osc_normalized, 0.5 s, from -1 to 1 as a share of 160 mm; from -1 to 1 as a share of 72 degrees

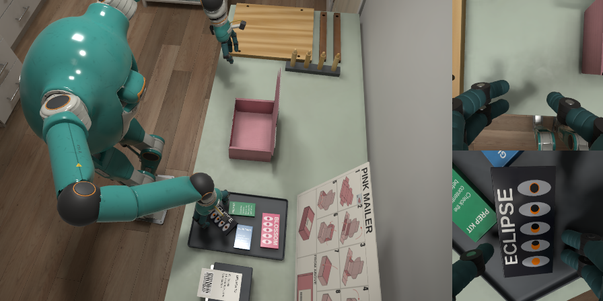R 477 -330 26, 8 9 -99, -60 -79 -12, 72, tips 0 -45 145, 12 44 146, -12 44 146. L 455 232 161, 26 0 -97, 0 -100 0, 40, tips 0 29 145, 12 -28 147, -12 -28 146. Base. Camera 608 -721 1095, -10 50 -86, 99 15 -3

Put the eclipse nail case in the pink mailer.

[0.003, -0.002, 0.000, -0.002, 0.001, 0.000, 0.42, 0.000, 0.105, 0.001, 0.000, -0.098, -0.001, 0.000, -0.109, -0.005, 0.000, 0.000, 0.000, 0.000, 0.000, 0.000, 0.37, 0.000, 0.000, 0.000, 0.000, 0.000, 0.000, 0.000, 0.000, 0.000, 0.000, 0.000, 0.000]
